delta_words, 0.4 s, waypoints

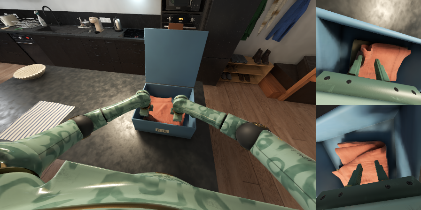R 126 600 398, 5 96 27, -17 27 -95, 36. L -69 599 435, 5 96 27, 17 -28 95, 36. Base. Head 10 50. Camera 713, 0 77 64, 100 0 0

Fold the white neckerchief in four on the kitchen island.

R near 6 tipnear 1 L left 1 down 1 near 6 tipnear 1 tipleft 1 B500500500
